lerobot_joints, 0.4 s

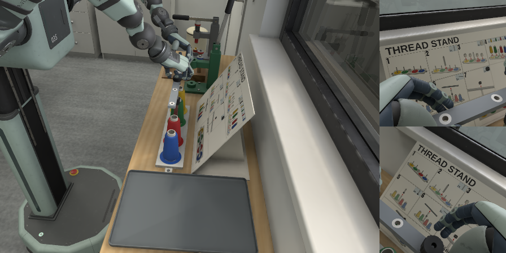R joints 135 14 38 117 18 15 8, 497 -4 1010, -3 39 -92, 100 10 1, 38, tips 13 13 105, 20 64 106, 6 65 105, -8 34 56. L joints 122 58 37 121 6 9 -22, 496 131 992, -1 -71 -70, -100 1 0, 21, tips 13 -23 105, 20 -56 105, 6 -57 105, -8 -34 55. Torso joints 755. Base. Camera 558 -788 1430, -1 78 -62, 100 6 7
{"right_j1.pos": 135.2, "right_j2.pos": 13.6, "right_j3.pos": 38.0, "right_j4.pos": 117.5, "right_j5.pos": 18.5, "right_j6.pos": 15.1, "right_j7.pos": 8.0, "right_grip.pos": 48, "right_thumb_x.pos": 12.7, "right_thumb_y.pos": 13.4, "right_thumb_z.pos": 104.5, "right_index_x.pos": 20.2, "right_index_y.pos": 64.1, "right_index_z.pos": 105.6, "right_middle_x.pos": 5.5, "right_middle_y.pos": 64.7, "right_middle_z.pos": 105.3, "right_ring_x.pos": -8.5, "right_ring_y.pos": 33.6, "right_ring_z.pos": 56.0, "left_j1.pos": 121.9, "left_j2.pos": 58.0, "left_j3.pos": 37.4, "left_j4.pos": 121.1, "left_j5.pos": 5.8, "left_j6.pos": 8.8, "left_j7.pos": -22.5, "left_grip.pos": 27, "left_thumb_x.pos": 12.9, "left_thumb_y.pos": -22.5, "left_thumb_z.pos": 104.6, "left_index_x.pos": 19.7, "left_index_y.pos": -56.5, "left_index_z.pos": 105.4, "left_middle_x.pos": 5.5, "left_middle_y.pos": -56.7, "left_middle_z.pos": 105.3, "left_ring_x.pos": -7.9, "left_ring_y.pos": -33.9, "left_ring_z.pos": 55.3, "t1.pos": 754.7, "forward.pos": 0.0, "left.pos": 0.0, "turn_left.pos": 0.0}

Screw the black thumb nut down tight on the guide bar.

{"right_j1.pos": 128.3, "right_j2.pos": 19.1, "right_j3.pos": 33.0, "right_j4.pos": 101.3, "right_j5.pos": -3.2, "right_j6.pos": -17.8, "right_j7.pos": -33.7, "right_grip.pos": 48, "right_thumb_x.pos": 12.6, "right_thumb_y.pos": 13.4, "right_thumb_z.pos": 104.5, "right_index_x.pos": 20.1, "right_index_y.pos": 63.4, "right_index_z.pos": 105.5, "right_middle_x.pos": 5.5, "right_middle_y.pos": 64.0, "right_middle_z.pos": 105.3, "right_ring_x.pos": -8.6, "right_ring_y.pos": 33.5, "right_ring_z.pos": 55.8, "left_j1.pos": 121.9, "left_j2.pos": 58.1, "left_j3.pos": 37.4, "left_j4.pos": 121.0, "left_j5.pos": 5.8, "left_j6.pos": 8.7, "left_j7.pos": -22.6, "left_grip.pos": 26, "left_thumb_x.pos": 13.1, "left_thumb_y.pos": -22.6, "left_thumb_z.pos": 104.5, "left_index_x.pos": 20.1, "left_index_y.pos": -56.6, "left_index_z.pos": 105.3, "left_middle_x.pos": 5.5, "left_middle_y.pos": -56.4, "left_middle_z.pos": 105.2, "left_ring_x.pos": -8.1, "left_ring_y.pos": -33.9, "left_ring_z.pos": 54.8, "t1.pos": 754.7, "forward.pos": -0.1, "left.pos": 0.0, "turn_left.pos": 0.0}
